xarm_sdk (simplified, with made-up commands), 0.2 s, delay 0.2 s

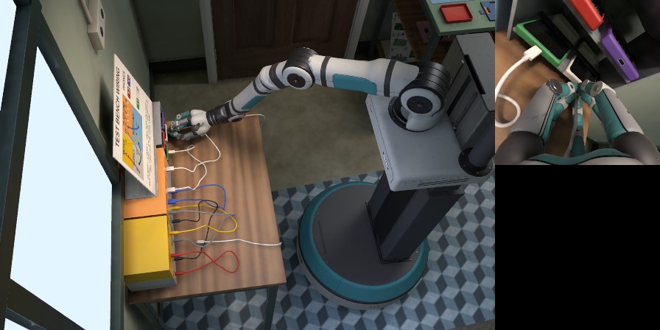R 803 -274 821, 94 3 -35, -2 -99 -14, 8, tips 0 -12 146, 10 -3 147, 7 10 146, -6 9 146, -9 -3 146. Base. Camera 626 781 2360, -5 -49 -87, -99 11 0
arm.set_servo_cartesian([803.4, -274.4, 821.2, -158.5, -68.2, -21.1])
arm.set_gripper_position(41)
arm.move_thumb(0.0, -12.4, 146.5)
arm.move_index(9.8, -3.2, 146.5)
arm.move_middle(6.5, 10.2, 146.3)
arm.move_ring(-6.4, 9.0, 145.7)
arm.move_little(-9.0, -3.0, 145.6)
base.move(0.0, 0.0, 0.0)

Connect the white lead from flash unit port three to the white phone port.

arm.set_servo_cartesian([811.2, -273.6, 818.7, -158.4, -68.2, -21.1])
arm.set_gripper_position(0)
arm.move_thumb(0.0, -0.8, 139.4)
arm.move_index(-8.2, 2.9, 134.5)
arm.move_middle(-4.5, -5.8, 135.3)
arm.move_ring(3.2, -4.5, 135.2)
arm.move_little(7.1, 2.0, 135.5)
base.move(0.1, 0.0, 0.0)
